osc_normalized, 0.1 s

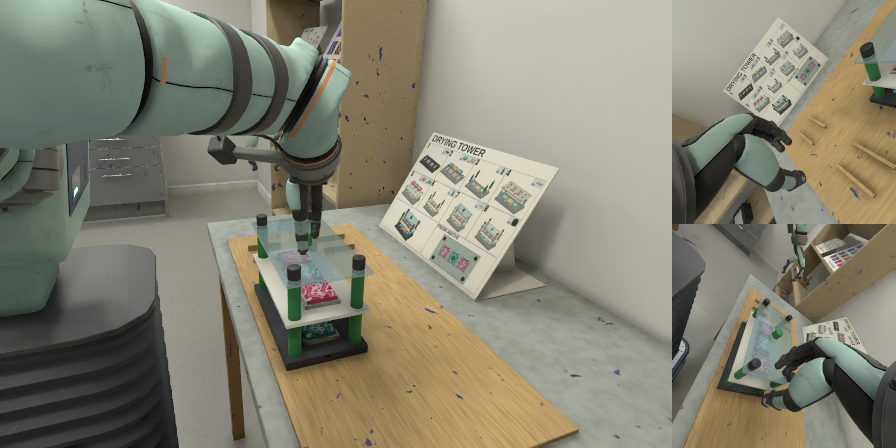R 378 -256 242, 0 0 -100, 46 89 0, 35, tips 13 16 106, 21 64 107, 6 64 107. L 438 234 211, 1 0 -100, -98 19 -1, 37, tips 12 -14 104, 20 -64 105, 5 -64 105. Base. Camera 228 -714 450, 35 86 -37, 93 -37 3

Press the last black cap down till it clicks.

[-0.001, -0.048, 0.020, 0.000, 0.000, 0.000, -0.49, 0.000, 0.000, 0.000, -0.001, 0.010, 0.000, 0.000, 0.000, 0.000, 0.000, 0.000, 0.000, 0.000, 0.000, 0.000, 0.08, 0.000, 0.000, 0.000, 0.000, 0.000, 0.000, 0.000, 0.000, 0.000, 0.000, 0.000, 0.000]
